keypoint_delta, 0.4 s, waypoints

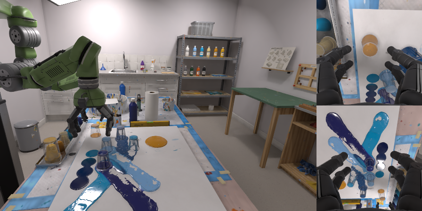R -212 268 528, 0 100 0, -99 0 -14, 87, tips 19 -52 146, 18 52 146, -18 51 147, -18 -51 147. L -372 403 957, 0 100 0, 99 0 14, 73, tips 19 44 146, 18 -45 147, -18 -45 147, -18 44 147. Base. Camera 559, 1 31 95, 100 -3 0

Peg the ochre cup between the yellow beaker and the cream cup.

R500500500t500500500i500500500m500500500r500500500 L503554499476501497524500503t500488500i500512500m500513500r500489500 B500500500
